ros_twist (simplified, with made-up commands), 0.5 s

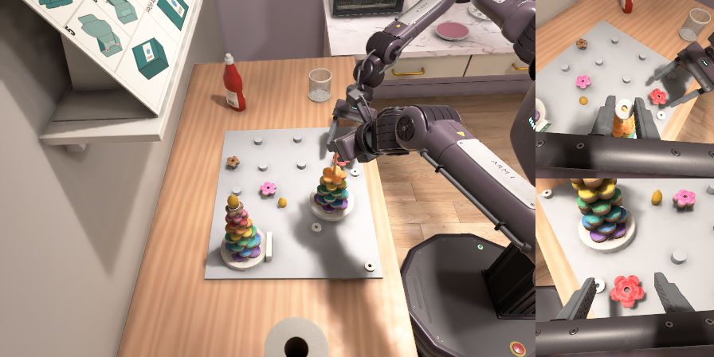R 493 -200 82, 33 63 -70, 88 -47 0, 74. L 534 -51 241, 39 -59 -71, -83 -55 0, 23. Camera 626 551 856, 8 -63 -77, -100 -4 -7

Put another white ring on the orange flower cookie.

right_twist: {linear: {x: 0.001, y: 0.000, z: -0.043}, angular: {x: -0.02, y: 0.00, z: -0.06}}
right_gripper: {position: 0.070}
left_twist: {linear: {x: 0.002, y: 0.001, z: -0.033}, angular: {x: 0.00, y: 0.00, z: 0.00}}
left_gripper: {position: 0.018}
